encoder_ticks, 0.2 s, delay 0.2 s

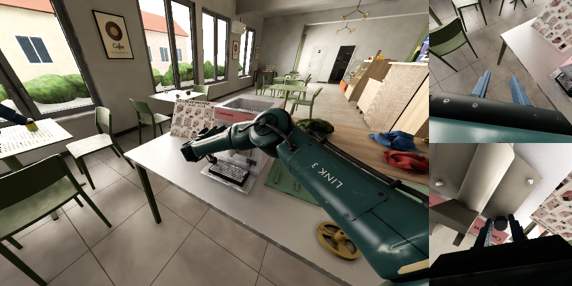R joints 101 -3 -138 58 -140 89 -105, 702 -170 246, 72 -70 -1, 47 49 -73, 34. L joints 148 68 -120 100 -86 76 30, 510 380 412, 64 0 -77, 0 -100 0, 43. Torso joints 376. Base. Camera 118 -19 529, 85 -18 -50, -20 -98 0
3194,2011,480,2709,453,3060,852,34,3727,2817,687,3185,1075,2913,2387,43,376,0,0,2048

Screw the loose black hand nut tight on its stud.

3181,2021,509,2707,420,3073,774,0,3727,2818,687,3187,1073,2912,2387,43,377,0,0,2048
